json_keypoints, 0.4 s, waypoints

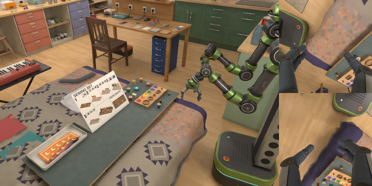R 496 -219 180, 0 0 -100, -42 91 0, 61, tips 0 -40 146, 12 39 147, -12 39 147. L 517 231 177, 1 0 -100, 94 34 1, 100, tips 0 59 146, 12 -58 146, -12 -58 146. Base. Camera 370 1472 1042, 33 -76 -56, -92 -39 -1
{"right": {"points": [495.9, -219.2, 300.4, 513.2, -255.9, 180.4, 478.8, -182.2, 180.4], "thumb": [0.0, -39.7, 145.6], "index": [11.5, 39.0, 146.9], "middle": [-11.5, 38.5, 146.5]}, "left": {"points": [516.0, 231.6, 297.2, 573.4, 251.4, 177.6, 460.8, 210.8, 176.7], "thumb": [0.0, 58.8, 145.7], "index": [11.5, -58.0, 146.4], "middle": [-11.5, -58.1, 146.4]}, "base": [0.0, 0.0, 0.000]}

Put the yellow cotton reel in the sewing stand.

{"right": {"points": [495.7, -219.9, 300.1, 513.3, -257.1, 180.2, 478.7, -183.0, 180.0], "thumb": [0.0, -39.9, 145.7], "index": [11.5, 39.3, 146.9], "middle": [-11.5, 38.9, 146.5]}, "left": {"points": [516.0, 230.5, 297.5, 573.5, 250.5, 177.9, 460.7, 209.8, 177.0], "thumb": [0.0, 59.1, 145.7], "index": [11.5, -58.3, 147.1], "middle": [-11.5, -58.3, 147.1]}, "base": [8.1, -79.4, 0.198]}
